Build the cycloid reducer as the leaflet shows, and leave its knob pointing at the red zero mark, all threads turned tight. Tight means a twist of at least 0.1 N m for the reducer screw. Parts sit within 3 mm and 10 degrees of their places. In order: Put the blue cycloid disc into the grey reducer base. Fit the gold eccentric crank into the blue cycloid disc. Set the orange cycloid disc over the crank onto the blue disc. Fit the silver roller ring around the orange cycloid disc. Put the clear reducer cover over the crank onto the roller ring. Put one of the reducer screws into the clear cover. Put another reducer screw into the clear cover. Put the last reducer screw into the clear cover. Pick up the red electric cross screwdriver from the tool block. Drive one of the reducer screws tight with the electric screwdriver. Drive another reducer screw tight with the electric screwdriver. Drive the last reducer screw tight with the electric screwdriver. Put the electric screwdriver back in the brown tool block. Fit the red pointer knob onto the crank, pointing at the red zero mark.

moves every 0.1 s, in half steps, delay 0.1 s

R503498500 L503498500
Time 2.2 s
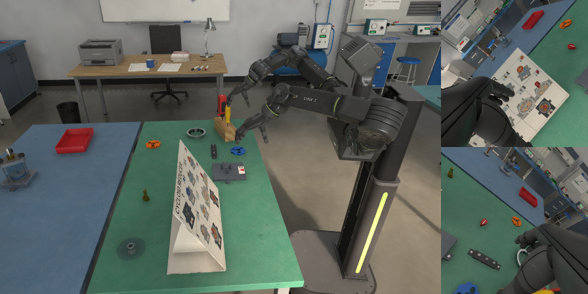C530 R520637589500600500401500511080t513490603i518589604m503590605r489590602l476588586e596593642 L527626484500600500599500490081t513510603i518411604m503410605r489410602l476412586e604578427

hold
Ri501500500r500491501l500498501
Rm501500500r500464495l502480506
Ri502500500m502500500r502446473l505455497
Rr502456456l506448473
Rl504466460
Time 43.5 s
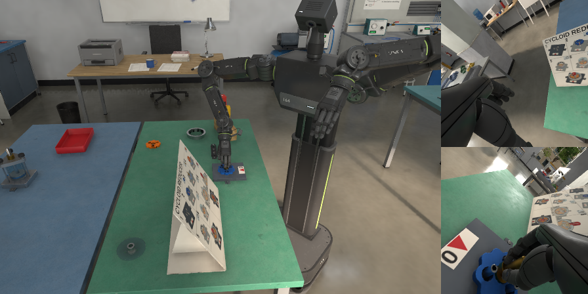C530 R506696548498599490501490401007t512527604i519545605m505549605r491535550l482534545e484608630 L573594447500600500566500575081t513510603i518411604m503410605r489410602l476412586e663546477

Rt500505499m500495498
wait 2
R501502502t500504499m500496499
Rt500501500i500499500m500499500
Rt500499500i500501500m500501500
Rt500499500i500502500m500502500
Rt500498500i500503500m500502500
Rt500497500i500504501m500503500
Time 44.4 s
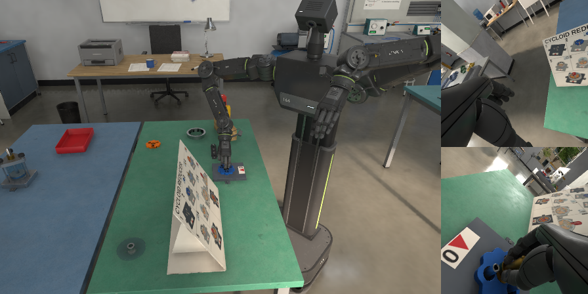C530 R506697548498599490501490401009t512526605i519545605m505550605r491535550l482534545e484609629 L573594447500600500566500575081t513510603i518411604m503410605r489410602l476412586e663546477

Rt500496500i500506501m500504500
Rt500498500m500504500
Ri500506501m500502500
Ri501505500
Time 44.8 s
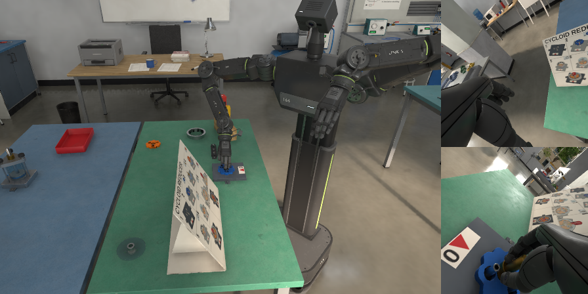C530 R507697548498599490501490401015t512523605i519548605m505553605r491535550l482534545e484609629 L573594447500600500566500575081t513510603i518411604m503410605r489410602l476412586e663546477

R500496500
R500476500
R500452503i500500501
R492436507500504500500i500501500r500500501l500500501
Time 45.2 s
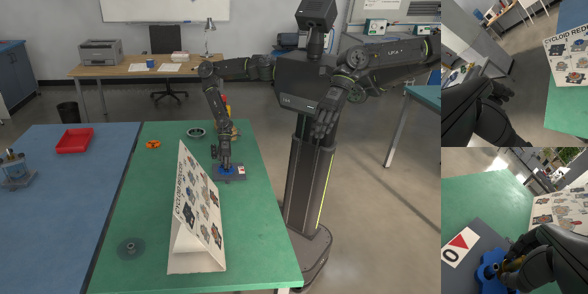C530 R506696548498599490501490401018t512523605i520553605m505554605r491535550l482534545e484608630 L573594447500600500566500575081t513510603i518411604m503410605r489410602l476412586e663546477

R482432516500510500500t500498499i500504500m500503500r500500502
R455442531500522500500t501493500i500510500m500508500
R430456547503534500500t501488500i500515501m500513500r500500502l500500501
R408470561503544500500t501484500i500517500m500517500l500500501
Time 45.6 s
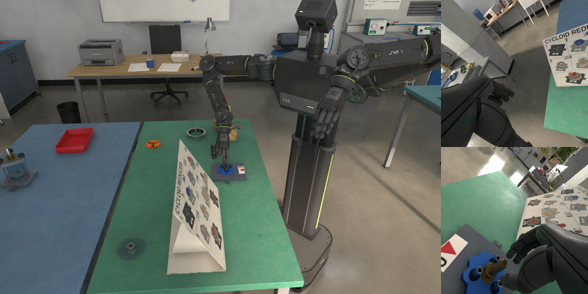C530 R502685551497599490494490401027t512519605i520559605m505559605r492535552l481534546e488601639 L573594447500600500566500575081t513510603i518411604m503410605r489410602l476412586e663546477

R396480569504548499500t500482500i500518500m500518500r500500502l500500501
R391486573502550499500t500483500i500518500m500518500l500500501
R390490574502552499500t500483499i500516499m500517500r500500502l501500501
R390494574502552499500l501500501
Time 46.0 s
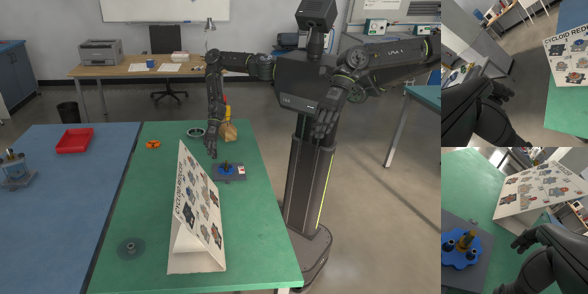C530 R487682560496600493472492404065t513501605i520579606m505579605r492535553l481534547e494598647 L573594447500600500566500575081t513510603i518411604m503410605r489410602l476412586e663546477

R388498575504552499500i500504499l500500501
R387502574504552499500r500499501l500500501e521496521
R387502574502552499500
R387504574502552499500
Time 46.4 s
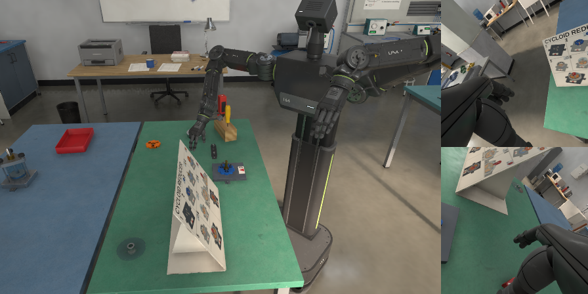C530 R469682572496600495446494416080t513490603i520589604m505590605r492534555l482534549e498595652 L573594447500600500566500575081t513510603i518411604m503410605r489410602l476412586e663546477

R387506574502552499500
R388508573502552499500
R388510573502552499500
R388512573502552499500
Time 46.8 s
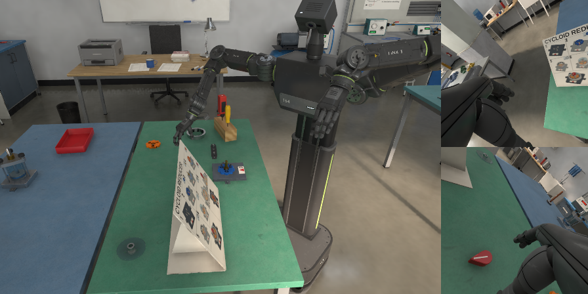C530 R451683583496600497424495435080t513490603i520589604m505590605r492534555l482534549e499596652 L573594447500600500566500575081t513510603i518411604m503410605r489410602l476412586e663547477

R388514573502552499500
R390516571502552499500
R390520571502552499500
R390522571502552499500e460516447
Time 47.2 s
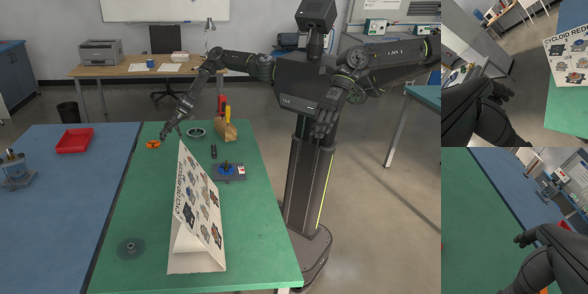C530 R433686595498600499409497459080t513490603i520589604m505590605r492534555l482534549e496597649 L573594447500600500566500575081t513510603i518411604m503410605r489410602l476412586e663547477

R391526570502552499500e453518440
R396532569502550499500e452520426
R402536564502548499500e451532416
R417532551503540500500
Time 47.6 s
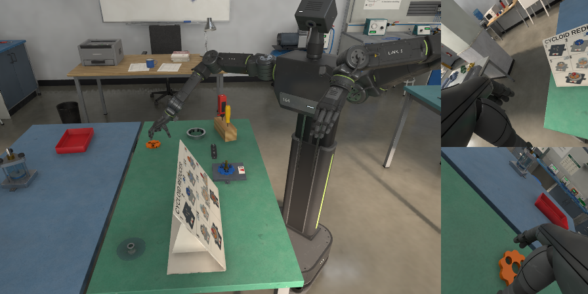C530 R414692608500600499401500490080t513490603i520589604m505590605r492534555l482534549e487601637 L573594447500600500566500575081t513510603i518411604m503410605r489410602l476412586e663546477

R438526538503532500500
R463516521
hold
hold
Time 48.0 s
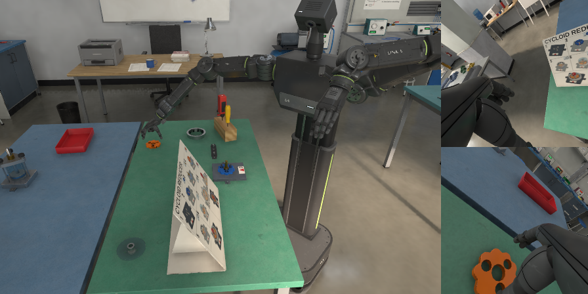C530 R404696614501600500400501506080t513490603i520589604m505590605r492534555l482534549e483605629 L572594447500600500566500575081t513510603i518411604m503410605r489410602l476412586e663546477

hold
hold
hold
hold
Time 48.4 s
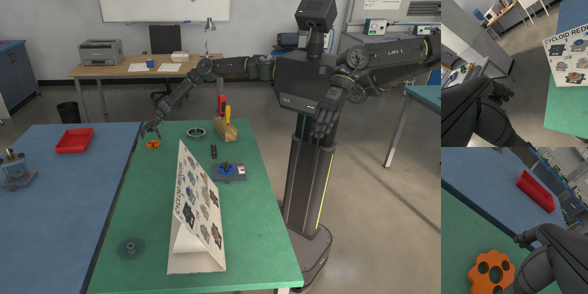C530 R403696614500600500400500507080t513490603i520589604m505590605r492534555l482534549e483605628 L573594447500600500566500575081t513510603i518411604m503410605r489410602l476412586e663546477

hold
hold
R503496497
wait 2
R503498500
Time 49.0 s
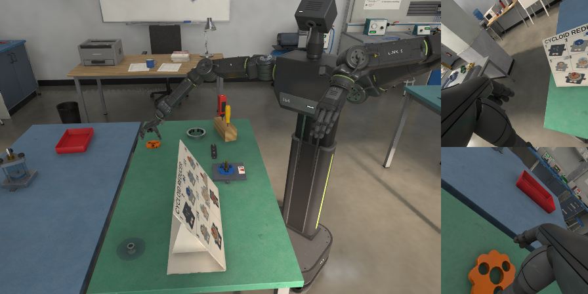C530 R403696614500600500400500507080t513490603i520589604m505590605r492534555l482534549e483605628 L573594447500600500566500575081t513510603i518411604m503410605r489410602l476412586e663546477

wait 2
R506512500
R508526501
R510534499498502501500
R508534501
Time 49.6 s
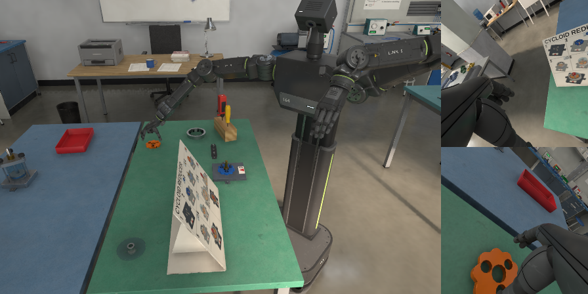C530 R404699614500600500400500507080t513490603i520589604m505590605r492534555l482534549e483607626 L573594447500600500566500575081t513510603i518411604m503410605r489410602l476412586e663546477

R507532499
R504526502
R504518499
hold
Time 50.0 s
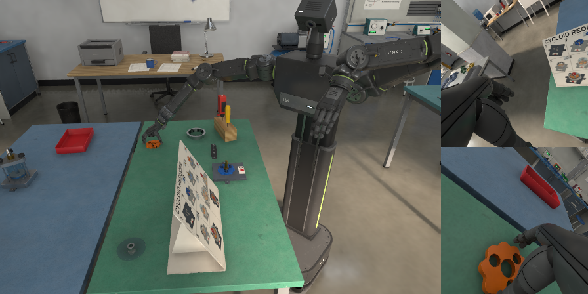C530 R404704614500600499400500508080t513490603i520589604m505590605r492534555l482534549e482610624 L573594447500600500566500575081t513510603i518411604m503410605r489410602l476412586e663546477

R503502500
Rt500507501i500497501m500497500l501499501
Rt500509501i500495501m500495500
Rt500508501
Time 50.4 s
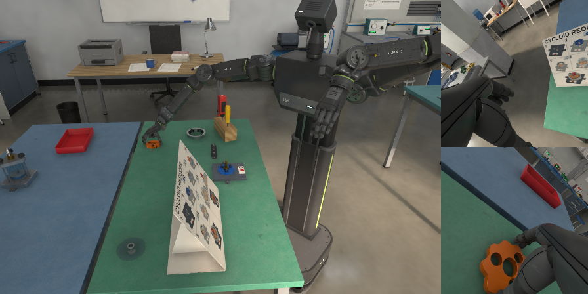C530 R404705614500600500400500508080t513493604i520587605m505588605r492534555l482533550e482611623 L573594447500600500566500575081t513510603i518411604m503410605r489410602l476412586e663546477

Rt500506500i500495500m500495500
Rt500501500i500495500m500495500
Rt500501500i500499500m501500500
Rt500506501i500499501m500499500r500500499
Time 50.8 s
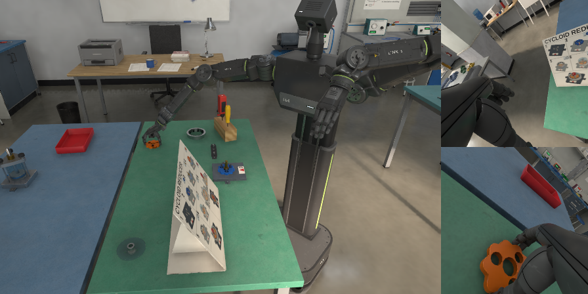C530 R404705614500600500400500508073t513497604i520582605m505584605r492533556l482533550e482611623 L573594447500600500566500575081t513510603i518411604m503410605r489410602l476412586e663546477

Rt500513501i499497501m500497500r500500497l500500498
Rt500511501
Ri499494501m500494501
Rr500500498l501500498
Rr500500498
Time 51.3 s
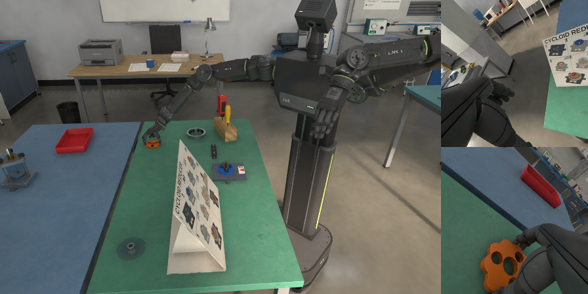C530 R404705614500600500400500508071t513500605i520583605m505584606r492533552l483533547e482611623 L573594447500600500566500575081t513510603i518411604m503410605r489410602l476412586e663546477

Rm501495500r500500498l501500498
hold
Rt500510501r500500498l500500498
R504490499
R506478498500498500500
R515466493500492500500r500501498l500501499
R527460485500482500500
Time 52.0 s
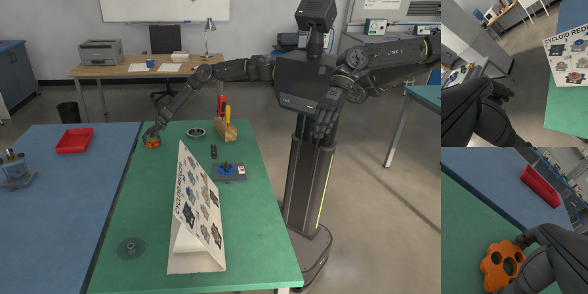C530 R404704613500600500400500508071t513500605i520583606m505584605r492533550l482533545e483610624 L573594447500600500566500575081t513510603i518411604m503410605r489410602l476412586e663546477

R544454475500472500500
R561450463500462500500
R573450453500454500500r500501499l500501499
R580452449500450500500
